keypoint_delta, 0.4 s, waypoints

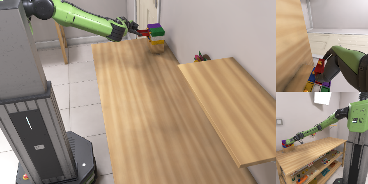R 4 771 1535, 79 58 20, -24 -1 97, 32, tips 15 15 124, 16 79 125, 6 45 64, -10 43 57. Base. Camera 895, 0 65 76, 100 1 0

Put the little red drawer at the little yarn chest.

R506501501496499516503500486t501507499i501493500m500500500r500500500 B500500500
